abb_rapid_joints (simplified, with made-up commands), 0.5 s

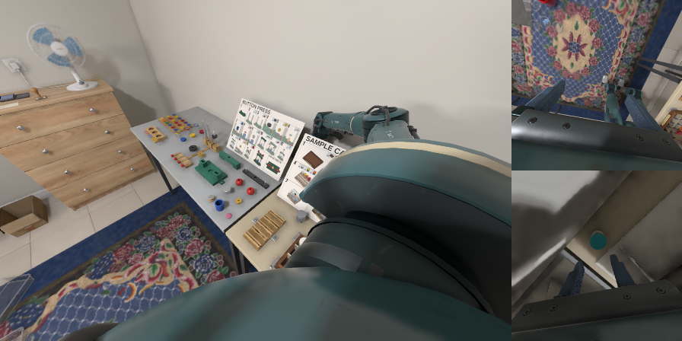R joints 60 77 -88 45 -75 67 -93, 342 -703 880, -1 0 -100, -85 53 1, 48. L joints -26 114 32 117 111 -83 38, 373 338 1128, 0 0 -100, 0 -100 0, 110. Torso joints 471. Base. Head -45 43. Camera 88 -58 1404, 52 -52 -68, -71 -71 0
T_ROB_R: MoveAbsJ [60.3,76.7,-87.8,44.6,-75.4,67.3,-93.5], v10, fine, tool0;
T_ROB_R: g_MoveTo 48.1;
T_ROB_L: MoveAbsJ [-25.8,114.5,31.8,117.1,111.3,-83.4,37.9], v10, fine, tool0;
T_ROB_L: g_MoveTo 110.0;
Set_torso [471.2];
Set_base [0.0,0.0,0.0];
Set_head [-44.9,43.0];

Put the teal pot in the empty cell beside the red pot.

T_ROB_R: MoveAbsJ [58.7,75.6,-95.4,41.6,-67.0,61.7,-97.8], v80, fine, tool0;
T_ROB_L: MoveAbsJ [-25.7,114.5,31.9,117.0,111.4,-83.5,37.8], v10, fine, tool0;
Set_base [0.1,0.0,0.0];
